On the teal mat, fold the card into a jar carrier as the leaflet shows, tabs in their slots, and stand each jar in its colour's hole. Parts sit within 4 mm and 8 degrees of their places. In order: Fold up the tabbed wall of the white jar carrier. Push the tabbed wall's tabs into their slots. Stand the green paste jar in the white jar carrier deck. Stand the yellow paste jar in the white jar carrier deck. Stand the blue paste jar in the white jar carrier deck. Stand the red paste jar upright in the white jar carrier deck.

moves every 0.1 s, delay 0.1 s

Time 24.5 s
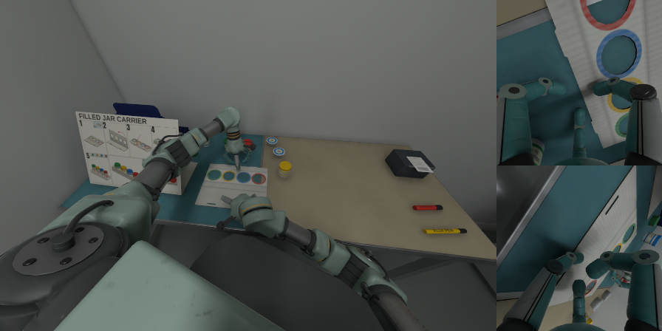C546 R488643331470578555496441581009t500501646i516510608m484509609e567619272 L488646388511598483507482402044t500530633i526485633m474486632e441588340 E526546

R501508499
R501510499500500499500 Lm498497502
R501510499t500494504 Lm498497502
R501510500
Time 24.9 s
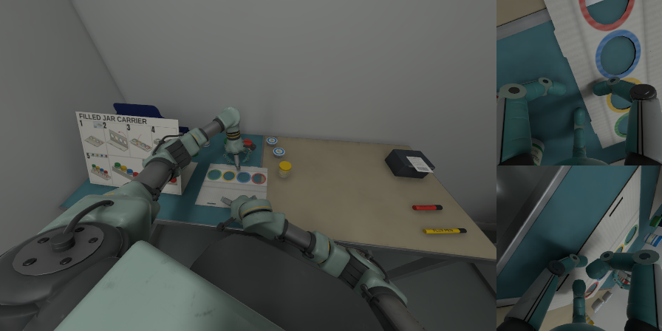C546 R488645331470578556496441581014t500508642i516510608m484509609e567620271 L488646388511598483507482402044t500530633i526485633m474485632e441588340 E526546

Rt500491506 Lm498497502
hold
Rt500487508
Rt500485509
Rt500483510
Rt500481511
R502508501 L500500497500499500500
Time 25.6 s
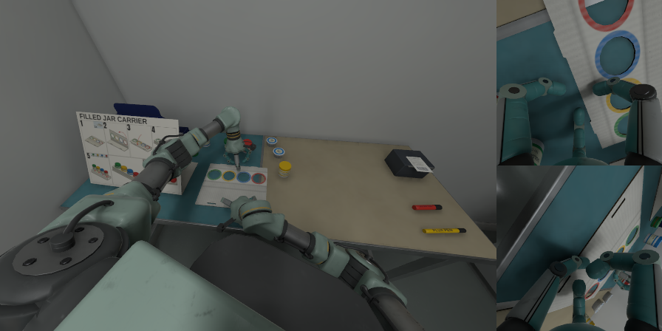C546 R488646331470578556496441580016t500510641i516510608m484509609e567621271 L488646388511598483507482402044t500530633i526485633m474485633e442588341 E526546

R502511500t500479511 L500500494500498500500e497505497
R501512500t500478511 L499500493499496500500
R501513500t500476512 L499500493499495500500
Rt500474513 L500500494499495501500m497501502
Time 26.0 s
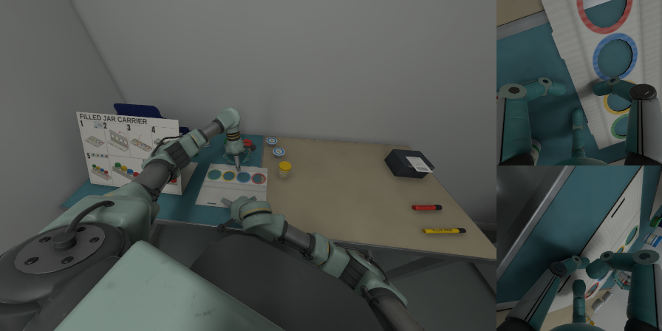C546 R488646331470577556496440580016t500510641i516510608m484509609e567621271 L488646387511598483510482402045t500530633i526485633m474482633e440589340 E526546

R502513501t500473513 L500499496499497503500
Rt500471514 L501499498499498509500m497502501
Rt500469514 L501497499499498515500m497503501
R502514501t500467514 L501494498499499522500m498504500
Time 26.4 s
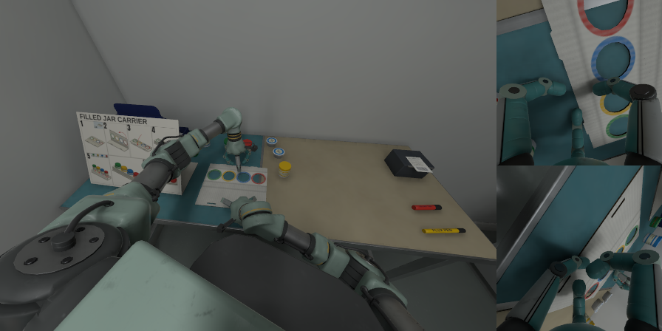C546 R488646331470577556496440580016t500510641i516510608m484509609e567621271 L488646386505598483515482403046t500530633i526485633m474481634e441588340 E526546

Rt500466515 L500491498497500526500
Rt500465515 L500490497496501526500m498505499
R502514500t500463515 L500490497495500524500m498506499
Rt500462515 L499491497495501519500m498507499
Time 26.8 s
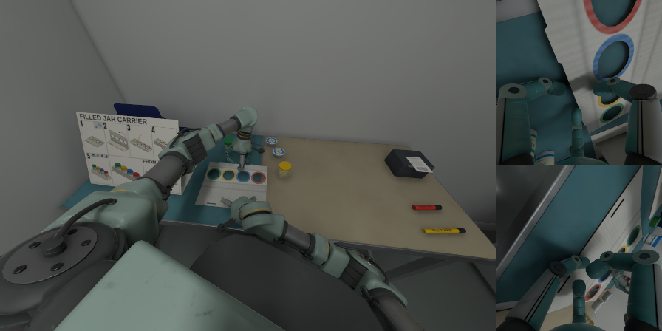C546 R488646331470577556496440580015t500510641i516510608m484509609e567621271 L487644386481596480519484403046t500530633i526485633m475480633e454583343 E526546

Rt500461515 L498492496495501515500
L498494496m498508500
R501514500t500460515 Lm497508500
Lm497509500
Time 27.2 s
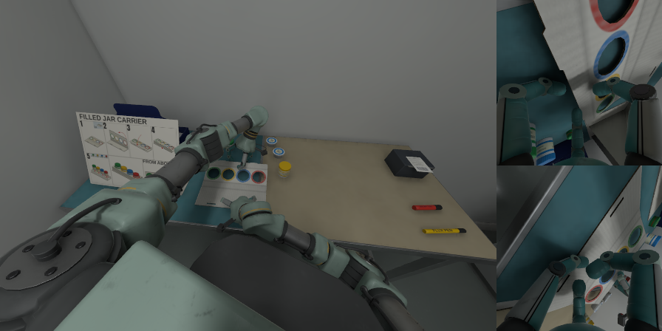C546 R488646331470577557496440580014t500508641i516510608m484509609e566621270 L486641385462589475521482404045t500530633i526485633m475481632e467579343 E526546

Rt500459515
Rt500459515 Lm496509500
Rt500458515 L500500497499501500500m496510500
R502514499 L499499495497507498500
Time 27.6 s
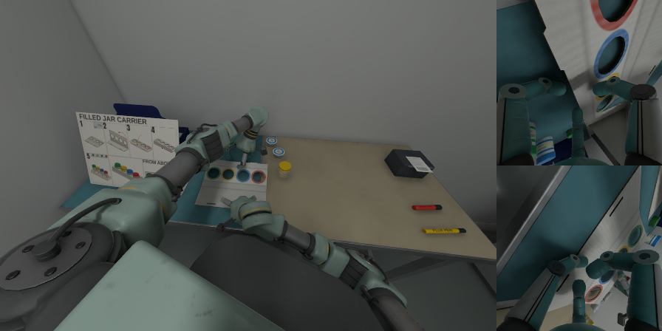C546 R488646331470577557496440580014t500507642i516510608m484509609e566621270 L486641385462589475520482404045t500530633i526485633m475482632e468579343 E526546

Rt500457515 L498498493494513495500m496511500
L497498492492519495500m496511500
Rt500457515 L496498492492521495500
L497497492493517491500m496511499e483500503
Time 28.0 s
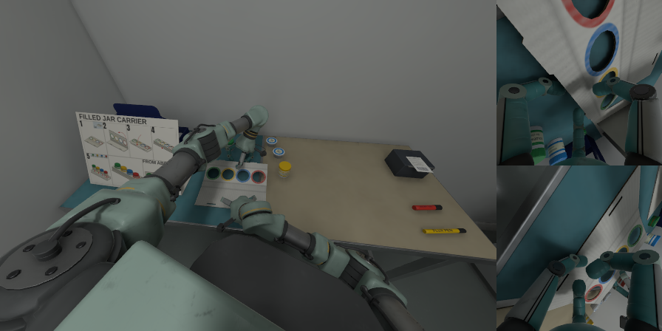C546 R488645331470577557496439579013t500506643i516510608m484509609e566621270 L486640384461589476503475403045t500530633i526485633m474483633e466580343 E526546

R501515499 L497496494493512487500
R501515499 L496496498493515490500
R501515499t500459514 L495497502494521493500m499507499e496499502
Rt500460513 L497500504495519489500i499502499m502497500e492501501
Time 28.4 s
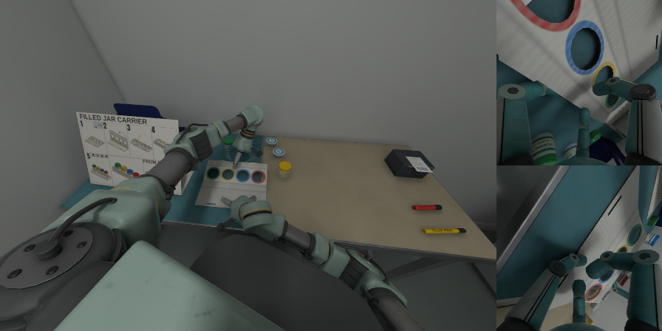C546 R488645332470576557496439579013t500506644i516510608m484509609e567621271 L485640383467591476480468407046t500530633i527483633m470494632e459580344 E526546

R501515499t500461513 L498502503494511481500m502495501
L498505500493501475500i498504499m502493501
R501514499 L498505498493494474500m503493501
Rt500462513 L499503496496487482500i499504499
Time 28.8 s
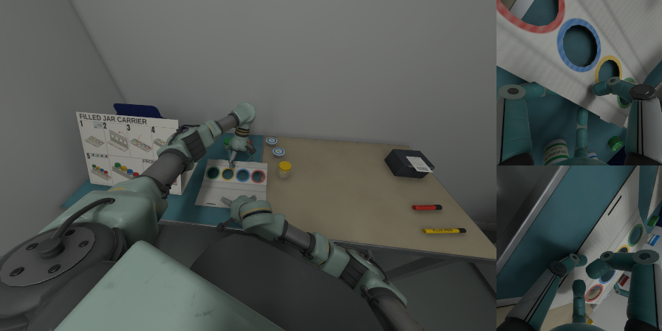C546 R488645331470577557496439579013t500506644i516510608m484509609e566621271 L485641384484595472463468413045t500530633i526483633m472488632e454581344 E526546

L501501494499482492500
L503499493501479502500
L503498493501479507500i500503499
Rt500463513 L503498495501486507500
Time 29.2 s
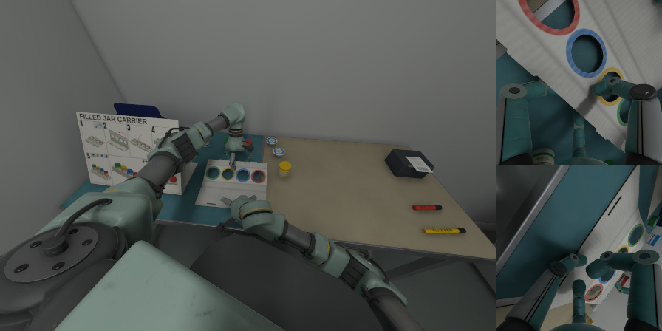C546 R488645331470577557496439579013t500506644i516510608m484509609e567621271 L486642382498595469480470407044t500530633i525485632m474485633e446583343 E526546

L501498498500493504500
Rt500464513 Li501501500
hold
Li501500500
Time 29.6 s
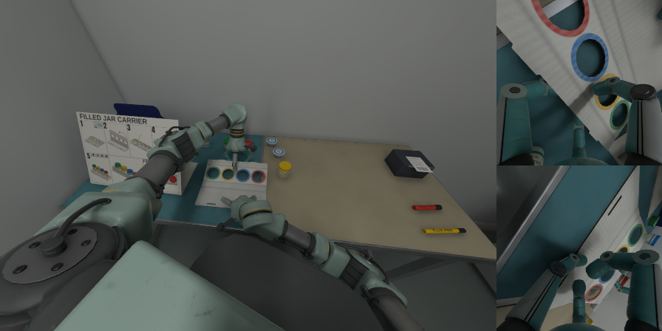C546 R488645331470577557496439579013t500506644i516510608m484509609e567621271 L486642381496595469490469405044t500530633i526486632m474485633e446582343 E526546

Rt500465512 L500499499501500499500
L500502499504499499500i501500500
Rt500466512 L498505498508499499500
Rt500464513 L498504498514499499500i501500501
Rt500466513 L499501498519500498500i500500501
